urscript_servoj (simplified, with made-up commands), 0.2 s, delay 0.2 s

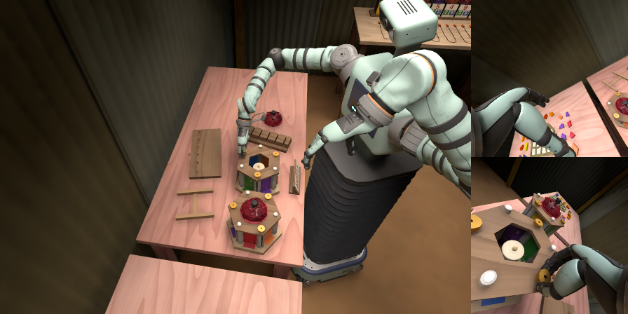R joints 55 59 -67 99 95 -50 2, 470 -161 1023, -1 -2 -100, 52 86 -2, 19, tips 12 23 104, 21 54 106, 6 55 105. L joints 119 86 -68 86 141 -122 72, 420 344 1529, 0 0 -100, -100 0 0, 81, tips 13 10 103, 18 -89 104, 3 -90 105. Torso joints 411. Base. Camera 685 683 1987, -13 -64 -76, -97 24 -3
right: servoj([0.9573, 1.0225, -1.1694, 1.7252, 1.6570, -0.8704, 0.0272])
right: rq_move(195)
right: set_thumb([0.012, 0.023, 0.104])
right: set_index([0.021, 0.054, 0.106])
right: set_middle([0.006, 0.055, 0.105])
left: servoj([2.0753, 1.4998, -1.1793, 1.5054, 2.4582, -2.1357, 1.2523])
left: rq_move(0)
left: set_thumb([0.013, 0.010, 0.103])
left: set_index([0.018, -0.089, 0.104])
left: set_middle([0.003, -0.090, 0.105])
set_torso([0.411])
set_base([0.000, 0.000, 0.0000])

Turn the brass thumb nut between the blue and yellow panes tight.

right: servoj([0.8525, 0.9297, -1.0805, 1.9498, 1.0014, -1.3846, 1.4900])
right: rq_move(242)
right: set_thumb([0.013, 0.032, 0.102])
right: set_index([0.019, 0.047, 0.104])
right: set_middle([0.005, 0.050, 0.102])
left: servoj([2.0786, 1.4997, -1.1796, 1.5044, 2.4605, -2.1391, 1.2543])
set_base([0.000, 0.000, -0.0004])
